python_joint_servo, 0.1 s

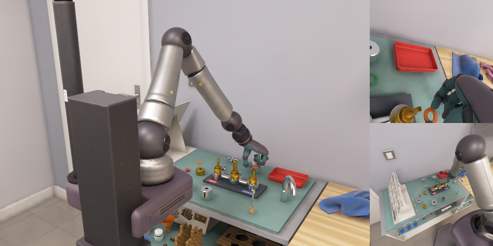R joints -17 44 -31 111 72 -2 -32, 546 -114 127, -1 0 -100, 76 -64 -1, 10, tips 18 29 107, 18 64 108, 6 45 64, -10 43 57, -22 41 52. Torso joints 737. Base. Camera -608 -609 724, 77 56 -32, 58 -81 -1
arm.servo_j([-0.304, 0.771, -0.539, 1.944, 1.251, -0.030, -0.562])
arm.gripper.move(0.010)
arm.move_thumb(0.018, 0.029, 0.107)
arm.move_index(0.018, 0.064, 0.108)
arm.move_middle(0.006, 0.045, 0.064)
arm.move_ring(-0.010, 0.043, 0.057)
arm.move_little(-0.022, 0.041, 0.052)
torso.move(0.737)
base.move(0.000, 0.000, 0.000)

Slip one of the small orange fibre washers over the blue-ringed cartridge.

arm.servo_j([-0.444, 0.856, -0.690, 1.895, 1.284, 0.069, -0.492])
arm.gripper.move(0.000)
arm.move_thumb(0.017, 0.032, 0.105)
arm.move_index(0.019, 0.059, 0.106)
arm.move_middle(0.006, 0.045, 0.065)
